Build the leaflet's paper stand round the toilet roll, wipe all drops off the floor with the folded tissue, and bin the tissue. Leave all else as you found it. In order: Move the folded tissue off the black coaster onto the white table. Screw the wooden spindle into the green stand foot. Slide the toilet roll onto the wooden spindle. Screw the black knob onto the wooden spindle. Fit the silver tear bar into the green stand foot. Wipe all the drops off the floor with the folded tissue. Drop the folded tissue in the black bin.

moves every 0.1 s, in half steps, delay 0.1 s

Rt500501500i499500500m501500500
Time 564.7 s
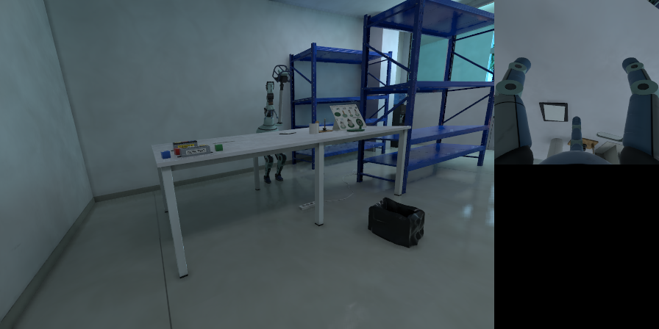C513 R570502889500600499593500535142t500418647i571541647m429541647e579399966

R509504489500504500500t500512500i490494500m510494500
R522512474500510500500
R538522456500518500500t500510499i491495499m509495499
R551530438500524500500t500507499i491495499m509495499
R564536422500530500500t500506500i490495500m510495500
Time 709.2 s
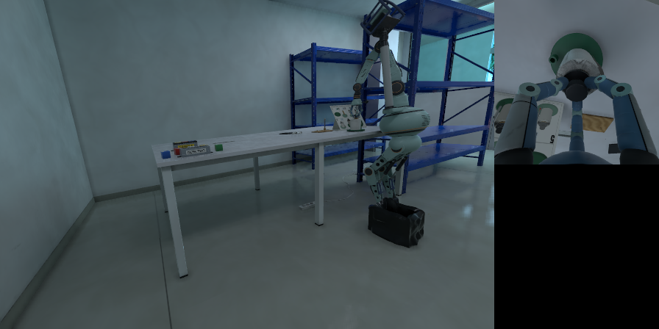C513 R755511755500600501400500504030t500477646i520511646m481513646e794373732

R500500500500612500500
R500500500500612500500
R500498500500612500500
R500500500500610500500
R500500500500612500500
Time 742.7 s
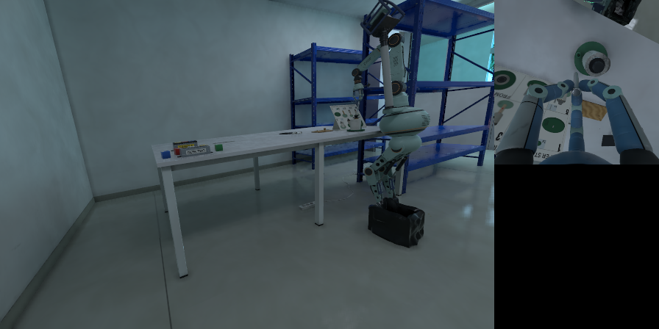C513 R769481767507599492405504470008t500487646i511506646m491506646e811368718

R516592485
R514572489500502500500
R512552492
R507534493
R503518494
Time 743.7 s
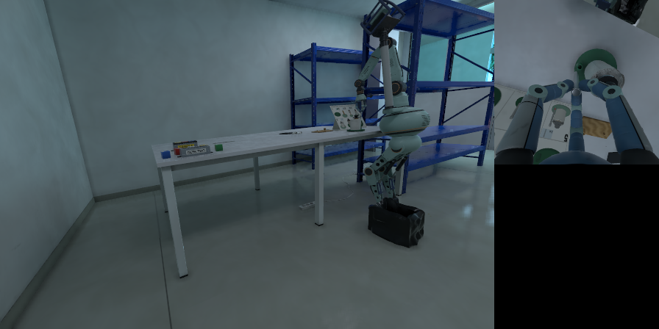C513 R773501764507599492404504471009t500486646i511506646m490505646e803370728

hold
R496508498496500496500
R490516496493500493500
R485524495492500491500
R487526493492500491500
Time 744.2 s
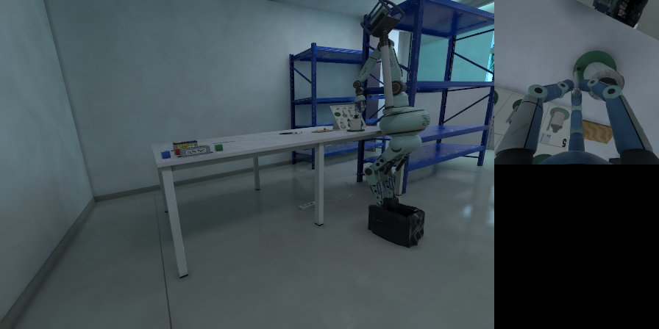C513 R771504763511599488405507471009t500486646i511506646m490505646e799372733

R493520496494500494500
R499514499
R500508500
hold
hold
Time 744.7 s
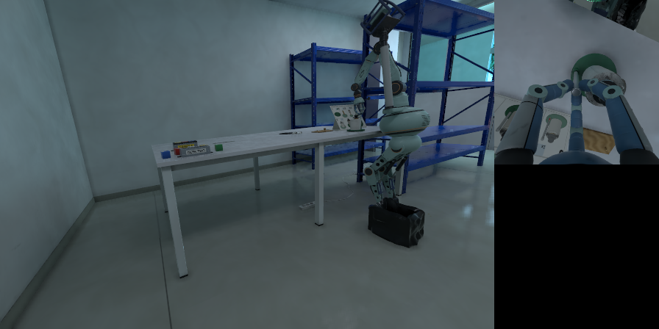C513 R770507763514598485405509470009t500486646i511506646m490505646e795374736

hold
R501504499
R500508497
R500510497
R499510499
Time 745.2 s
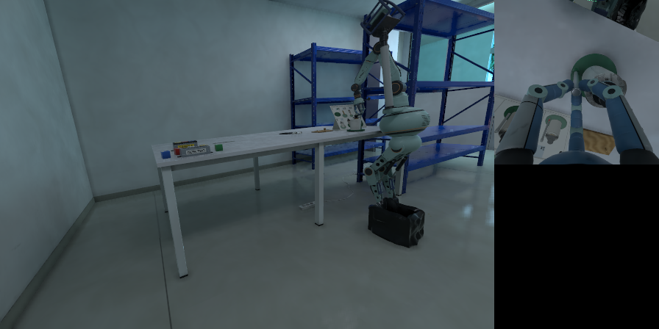C513 R770509762514598485405509470009t500486646i511506646m490505646e794374737

R500510500
R500510500
R500510500
R500510500
R500510500t501517491i483486488m514489490
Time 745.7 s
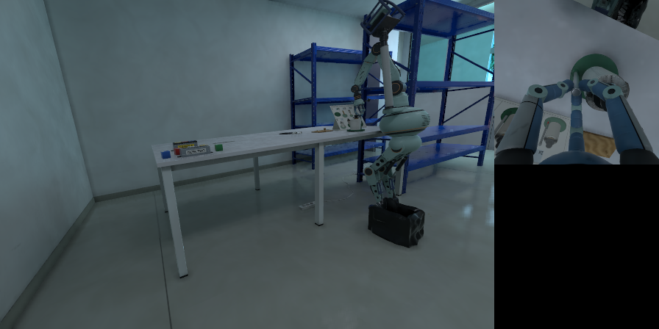C513 R770512762514598485405509470009t500486646i511506646m490505646e793375739

R500510500
R500510500
R500510500
R500510500
R500510500
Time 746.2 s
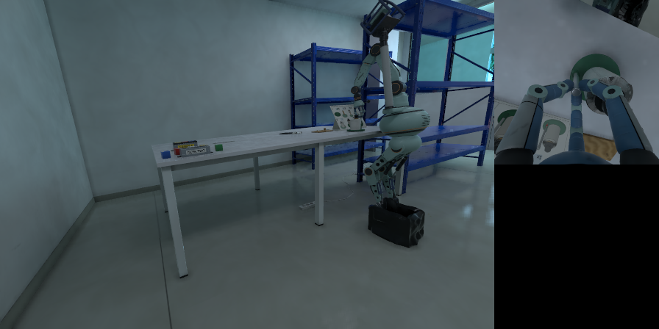C513 R770514762514598485405509470009t500486646i511506647m490505646e791377741

R500510500
R500500500t501519489i480484485m516488488
Rt501520488i479484484m517488488
Rt501520488
Rt501520489
